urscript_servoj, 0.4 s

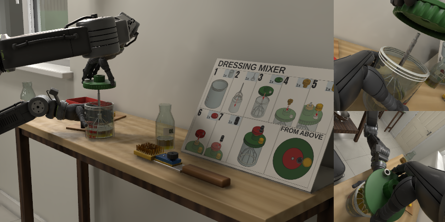R joints 100 28 -95 74 132 -76 -67, 532 -53 180, 1 0 -100, -34 94 0, 81, tips 13 -17 101, 18 94 102, 4 94 103, -10 91 102, -24 86 87. L joints 15 12 -31 108 24 -37 67, 535 -48 57, 21 -91 -37, -98 -17 -12, 81, tips 13 18 99, 18 -97 100, 3 -93 104, -10 -94 100, -23 -93 82. Torso joints 682. Base. Camera -256 -1255 394, 65 73 -21, 74 -67 1
servoj([1.7533, 0.4901, -1.6568, 1.2994, 2.3091, -1.3338, -1.1774]) # right
rq_move(0) # right
set_thumb([0.013, -0.017, 0.101]) # right
set_index([0.018, 0.094, 0.102]) # right
set_middle([0.004, 0.094, 0.103]) # right
set_ring([-0.010, 0.091, 0.102]) # right
set_little([-0.024, 0.086, 0.087]) # right
servoj([0.2667, 0.2008, -0.5426, 1.8849, 0.4163, -0.6504, 1.1626]) # left
rq_move(0) # left
set_thumb([0.013, 0.018, 0.099]) # left
set_index([0.018, -0.097, 0.100]) # left
set_middle([0.003, -0.093, 0.104]) # left
set_ring([-0.010, -0.094, 0.100]) # left
set_little([-0.023, -0.093, 0.082]) # left
set_torso([0.682])
set_base([0.000, 0.000, 0.0000])

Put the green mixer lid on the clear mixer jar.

set_thumb([0.009, 0.000, 0.104]) # right
set_index([0.017, 0.076, 0.107]) # right
set_middle([0.005, 0.083, 0.105]) # right
set_ring([-0.009, 0.079, 0.105]) # right
set_thumb([0.013, 0.013, 0.101]) # left
set_middle([0.003, -0.087, 0.105]) # left
set_ring([-0.010, -0.086, 0.102]) # left
set_little([-0.023, -0.085, 0.088]) # left
set_base([0.000, 0.000, -0.0006])
